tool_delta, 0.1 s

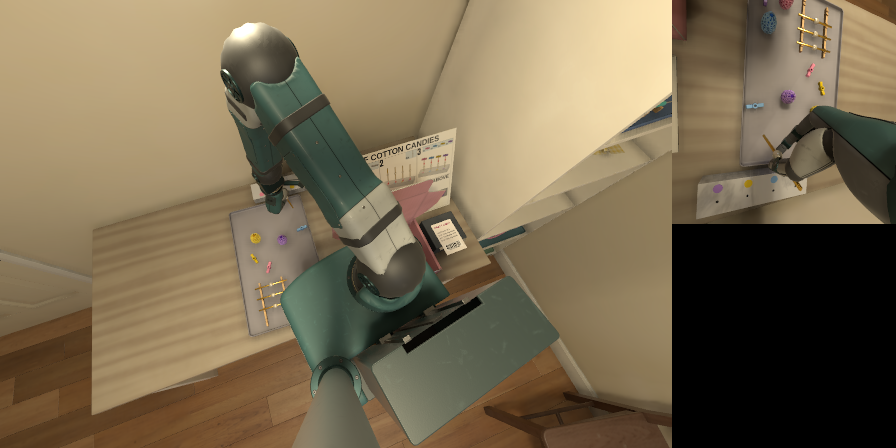R -173 808 462, 15 75 64, -38 64 -66, 3, tips 15 34 124, 16 59 126, 6 45 63. Base. Head -30 66. Camera 943, 0 91 41, 100 0 0

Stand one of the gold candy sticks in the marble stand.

R499457536511494519497t501508498i501492498m500500501 B500500500
